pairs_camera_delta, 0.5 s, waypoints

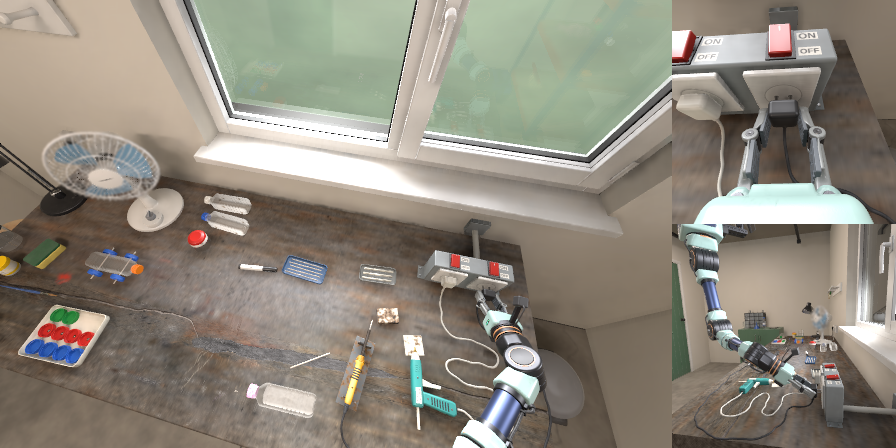R 455 222 768, 19 -40 90, 97 20 -11, 35. Base. Camera 846, 0 -54 -84

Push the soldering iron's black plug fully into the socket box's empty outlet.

position x=+5 y=-18 z=+10 rotation rx=-0.1 ry=-0.2 rz=+0.1 grip=-9 | base forward=+0 left=+0 turn_left=+0.0
